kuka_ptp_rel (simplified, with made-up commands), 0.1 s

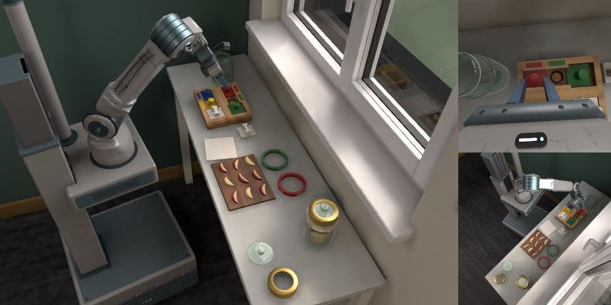R joints 34 38 67 122 97 -48 95, 554 114 81, 46 -8 -88, -17 -99 0, 36. Torso joints 395. Base. Camera -58 -1118 1079, 32 63 -71, 89 -46 -1

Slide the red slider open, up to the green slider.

PTP_REL {A1 -0.77, A2 1.03, A3 -1.18, A4 -0.59, A5 -1.16, A6 0.16, A7 0.37}
